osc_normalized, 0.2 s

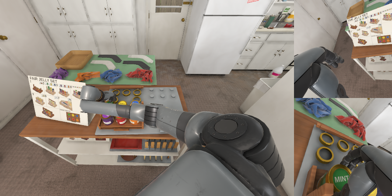R 678 -119 118, 0 1 -100, 51 -86 0, 62, tips 17 8 123, 27 87 125, 6 88 124, -13 41 58. L 415 421 444, 0 0 -100, -100 0 0, 96, tips 17 13 122, 29 -106 123, 6 -107 125, -18 -107 121. Base. Head -35 46. Camera 115 -45 693, 57 -40 -72, -57 -82 0

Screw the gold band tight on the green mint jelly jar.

[-0.003, 0.002, -0.001, -0.005, 0.000, -0.070, 0.02, -0.002, 0.008, -0.001, 0.000, 0.000, 0.000, 0.000, -0.006, 0.000, -0.001, 0.007, -0.006, 0.000, 0.000, 0.000, 0.000, 0.000, 0.000, -1.00, 0.000, 0.000, 0.000, 0.000, 0.000, 0.000, 0.000, 0.000, 0.000, 0.000, 0.000, 0.000, 0.000, 0.000, 0.000, 0.000, 0.000]
